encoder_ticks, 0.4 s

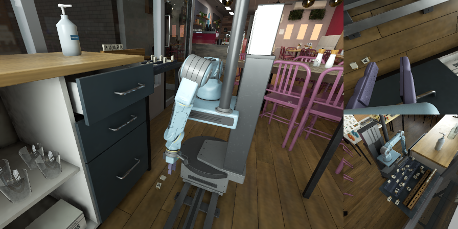R joints -95 78 -17 115 -25 -39 138, 121 425 383, -5 26 -96, 4 96 26, 37. Torso joints 321. Base. Camera -127 988 982, 37 -83 -42, -91 -42 3
972,2937,1858,3353,1765,1608,3620,37,321,0,0,2048

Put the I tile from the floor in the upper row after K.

971,2926,1857,3362,1760,1610,3621,37,278,0,0,2048
